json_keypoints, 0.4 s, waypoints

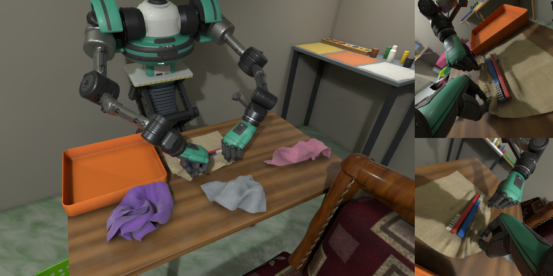R 613 -103 14, 1 -1 -100, 2 100 -1, 0, tips 16 43 122, 17 53 124, 7 45 63, -10 42 56, -22 42 51. L 598 37 14, -1 0 -100, -19 98 0, 0, tips 16 -40 123, 17 -55 124, 7 -45 63, -10 -42 56, -22 -42 51. Base. Camera 1140 -333 541, -73 38 -56, 46 89 1
{"right": {"points": [611.8, -101.7, 133.8, 612.5, -113.2, 14.0, 612.9, -93.2, 13.7], "thumb": [15.7, 42.6, 122.5], "index": [17.0, 53.3, 123.9], "middle": [6.7, 44.7, 62.9], "ring": [-10.0, 42.3, 55.8], "little": [-21.9, 41.8, 51.0]}, "left": {"points": [598.9, 37.5, 133.9, 596.2, 46.8, 13.9, 600.0, 27.1, 14.0], "thumb": [15.7, -39.7, 123.0], "index": [16.7, -54.6, 124.2], "middle": [6.6, -45.2, 62.6], "ring": [-10.2, -42.0, 56.2], "little": [-21.9, -42.0, 50.8]}, "base": [0.0, 0.0, 0.000]}

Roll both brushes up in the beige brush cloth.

{"right": {"points": [611.1, -101.3, 135.5, 611.8, -113.0, 15.6, 612.1, -92.6, 15.4], "thumb": [15.5, 34.4, 124.1], "index": [15.7, 59.9, 125.5], "middle": [6.7, 43.9, 69.5], "ring": [-10.0, 40.3, 63.7], "little": [-21.6, 40.3, 55.8]}, "left": {"points": [599.7, 37.2, 133.4, 596.6, 46.7, 13.4, 600.1, 27.0, 13.4], "thumb": [15.8, -46.5, 120.8], "index": [17.7, -46.4, 121.4], "middle": [6.6, -45.2, 62.4], "ring": [-9.8, -43.2, 55.7], "little": [-21.2, -41.3, 51.2]}}
